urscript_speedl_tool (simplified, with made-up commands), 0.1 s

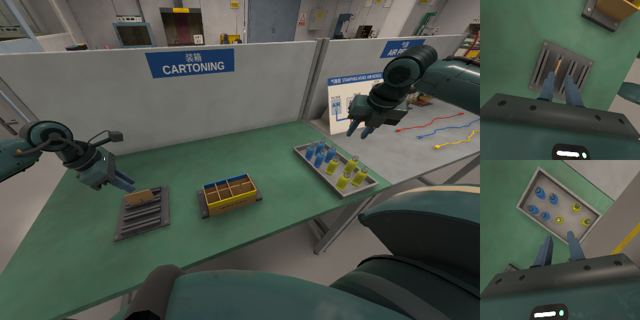R 366 266 431, 14 94 33, 93 -1 -37, 29. L -334 376 314, 30 94 17, 49 0 -87, 21. Base. Head -23 41. Camera 497, 0 66 75, 100 0 0

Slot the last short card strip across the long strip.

right: speedl(in_tool([0.000, 0.000, 0.000, 0.00, 0.00, 0.00]), a=5)
right: rq_move(188)
left: speedl(in_tool([-0.084, -0.024, 0.035, -0.08, 0.00, 0.17]), a=5)
left: rq_move(207)
set_base([0.000, 0.000, 0.00])
set_head([0.00, 0.00])
